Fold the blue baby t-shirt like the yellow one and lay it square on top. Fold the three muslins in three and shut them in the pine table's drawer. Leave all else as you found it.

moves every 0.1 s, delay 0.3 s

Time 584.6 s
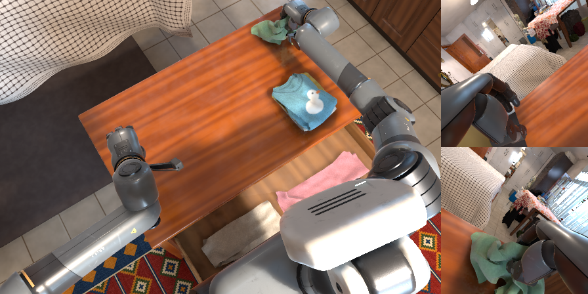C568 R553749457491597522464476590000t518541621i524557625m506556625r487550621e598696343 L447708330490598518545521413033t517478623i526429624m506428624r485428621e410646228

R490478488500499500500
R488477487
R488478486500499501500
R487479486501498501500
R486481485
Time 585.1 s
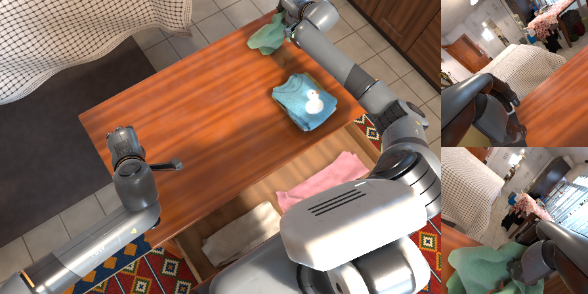C568 R548735452491597523464475590000t518541621i524557625m506556625r487550621e604695340 L447708330490598518545521413033t517478623i526429624m506428624r485428621e410646228

R486481484500498500500
R486483484
R487486485500499500500
R489489488500498500500
R492493491
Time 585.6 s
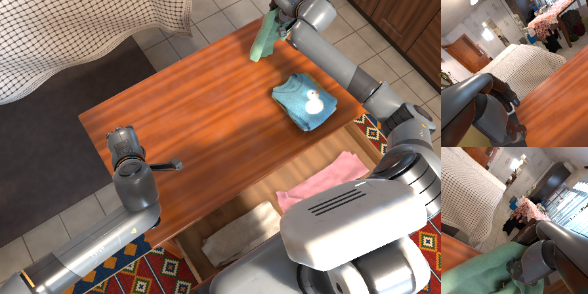C568 R541724443490597524461474588000t519541621i524557625m506556625r487550621e608695338 L447708330490598518545521413033t517478623i526429624m506428624r485428621e410646228

R495496494
R497499497
hold
hold
hold
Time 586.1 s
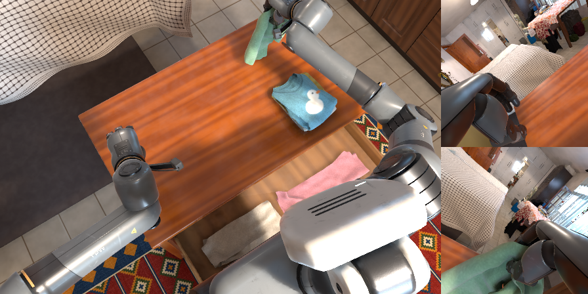C568 R536719438489596524460474588000t519541621i524557625m506556625r487550621e609695337 L447708330490598518545521413033t517478623i526429624m506428624r485428621e410646228

hold
hold
hold
hold
hold
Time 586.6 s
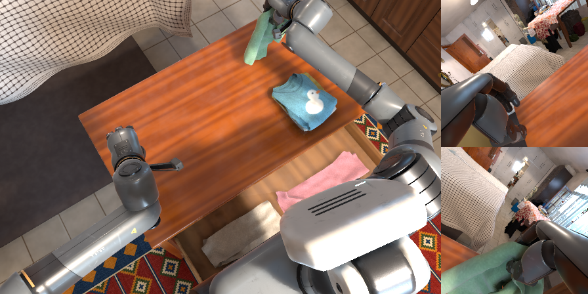C568 R536719438489597524460474588000t519541621i524557625m506556625r487550621e609695338 L447708330490598518545521413033t517478623i526429624m506428624r485428621e410646228

hold
hold
hold
R497499498 L500502499500501500500
R495497496500499500500 L500503498501502500500e500506492
R492495493500498500500 L502504497501503500500e502526487
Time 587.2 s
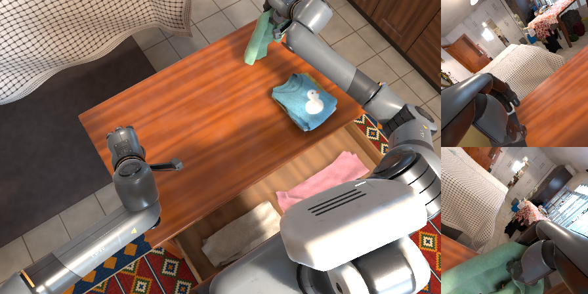C568 R536719438489597524460474588000t519541621i524557625m506556625r487550621e609695338 L447708330490598518545521413033t517478623i526429624m506428624r485428621e410646228

R489492491500498500500 L500505494501503501500e505540480
R486490488500497500500 L498507492502504501500e508539475
R484489486501497500500 L497507492503505501500e510531474
R483489484501497501500 L498508492503506501500e511523477
R483488483500497501500 L499508492502506502500e509514480
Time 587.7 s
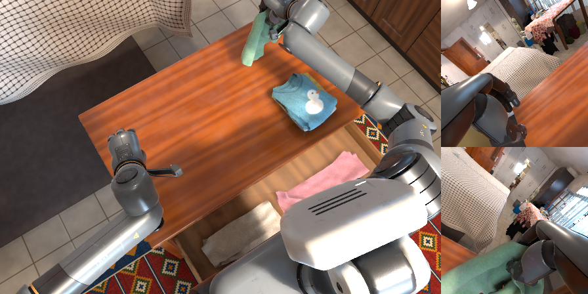C568 R532716435489597523457474587000t519541621i524557625m506556625r487550621e608695338 L447710328491597520541522411033t517478623i526429624m506428624r485428621e411656222

R483489483500496500500 L500508493503506501500e506502483
R483489483500496500500 L501508494503506501500e503494485
R484490482500496500500 L501509494502506501500e502492488
R484490481500497500500 L501509494502507501500e502491488
R484490481501497501500 L501508494503507500500e503492487
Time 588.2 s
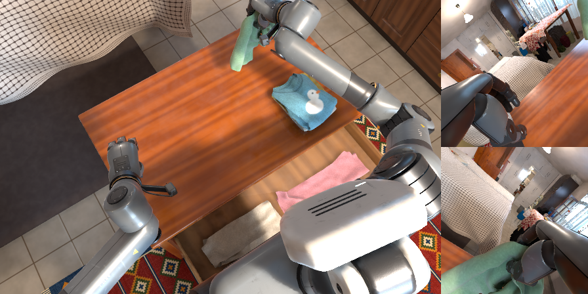C568 R523709426486596524452473583000t519541621i524557625m506556625r487550621e607695338 L447713324491596526530528409033t517478623i526429624m506428624r485428621e416666210

R485490481501496501500 L501508494503507500500
R485491481500496500500 L501509495503507500500
R485492481500497500500 L502509495502507500500
R485493481500497501500t502526487 L502509496502507500500
R486493480500496501500 L502509496503507501500
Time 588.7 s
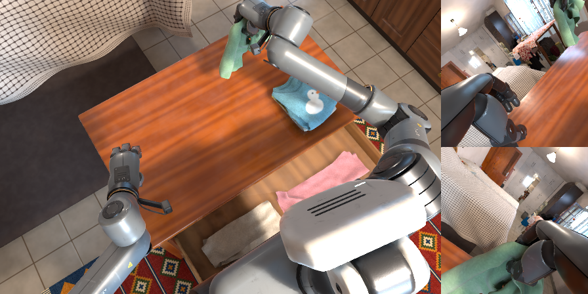C568 R514703415484596524447471580000t519541621i524557625m506556625r487550621e606696339 L447717321494595532518533407033t517478623i526429624m506428624r485428621e417663203

R487493479501496501500 L503509496503507501500
R488493478501497500500 L503509497502507500500
R488493478500497500500 L503509497502507499500
R488493478500496501500 L503510497503508500500
R488494477501496501500e499499501 L504510498503508500500
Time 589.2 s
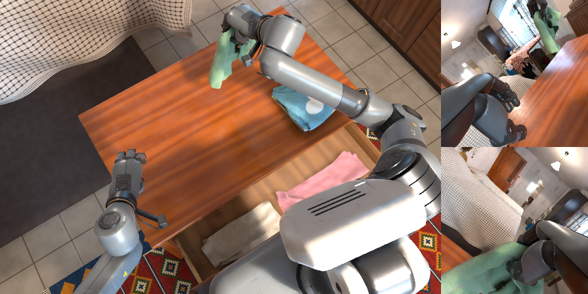C568 R506698404481595524442470576000t519541621i524557625m506556625r487550621e604697339 L449721319498593537505537407033t517478623i526429624m506428624r485428621e419663199

R490495476501497501500 L504510498502508500500
R490495475501497501500 L504510499502508500500
R490495475500496501500 L505510499503508499500
R491495475500496500500 L505510499503507499500
R492496476501497500500 L505510499502507499500
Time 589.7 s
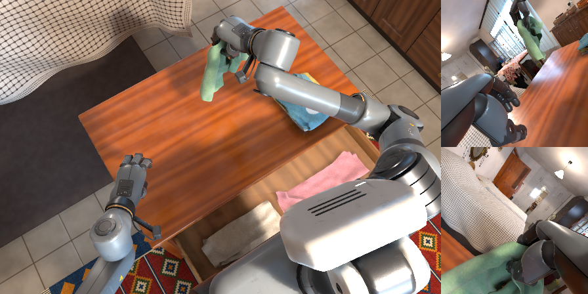C568 R500694392479595524438468572000t519541621i524557625m506556625r487550621e603698339 L451726318504591542491542410033t517478623i526429624m506428624r485428621e422667196

R493497480501497501500 L504508500502506500500
R494499483 L503507500502505500500
R496499488500499500500 L503505500501504499500
R498500492500499500500 L502504500500503499500
R499501496
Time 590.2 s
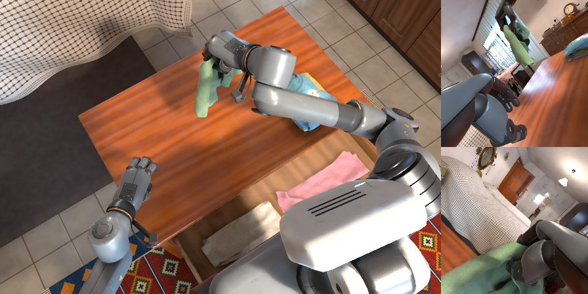C568 R495691379476594524434466567000t519541621i524557625m506556625r487550621e601699338 L454730318510589545480546414033t517478623i526429624m506428624r485428621e425673194

hold
hold
hold
hold
hold
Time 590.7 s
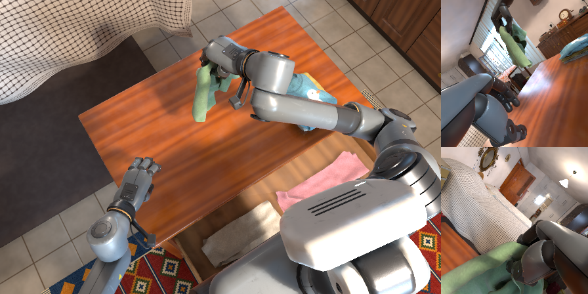C568 R494691376476594524434466567000t519541621i524557625m506556625r487550621e600700338 L455731318512588545477547415033t517478623i526429624m506428624r485428621e425675195

hold
hold
hold
hold
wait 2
R500498500 L502501503502500500500
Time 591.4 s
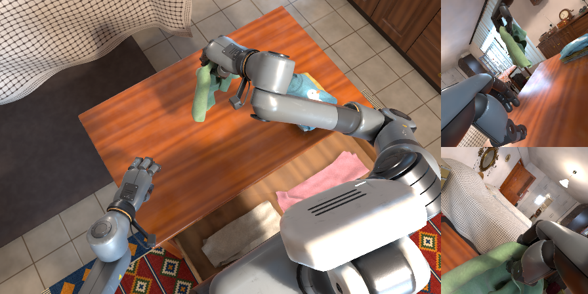C568 R494691376476594524434466567000t519541621i524557625m506556625r487550621e600700338 L455731318512588545477547415033t517478623i526429624m506428624r485428621e425675195

R500494500499499501500 L504502506504500500500
R500489501497499501500 L506502509505500499500
R500485501496499501500 L509502513507500498500
R500482501496498501500 L512502517509500497500
R500479502495498502500 L513503520511500497500
R500478502495498502500 L514503523512500497500
